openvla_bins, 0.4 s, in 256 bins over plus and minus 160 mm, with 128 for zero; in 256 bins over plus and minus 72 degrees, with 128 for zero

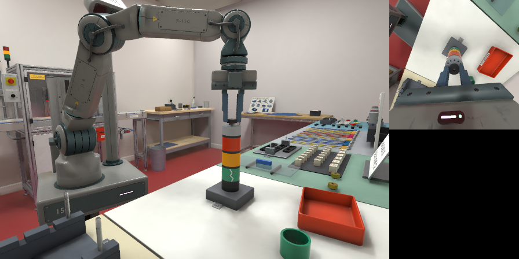R 100 -32 558, 0 99 15, 100 1 -5, 24. Camera 286, -1 -99 -16

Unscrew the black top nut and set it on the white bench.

128 128 128 128 45 115 0
